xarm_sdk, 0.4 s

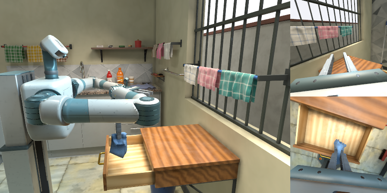R 381 -20 908, 0 0 -100, 14 -99 0, 12. L 613 255 1090, 77 -64 -4, -64 -77 0, 39. Base. Camera 375 -1017 1372, 15 96 -23, 99 -16 -1
right.set_servo_cartesian([381.3, -20.1, 908.0, 180.0, 0.1, 7.8])
right.set_gripper_position(82)
left.set_servo_cartesian([612.7, 255.4, 1089.6, -179.1, -87.7, -40.5])
left.set_gripper_position(261)
base.move(0.0, 0.0, 0.0)

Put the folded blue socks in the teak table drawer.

right.set_servo_cartesian([379.8, -44.7, 882.9, 176.3, -0.2, 7.9])
right.set_gripper_position(43)
left.set_servo_cartesian([612.7, 255.3, 1089.4, -178.2, -87.7, -41.3])
base.move(-0.2, 0.0, 0.0)
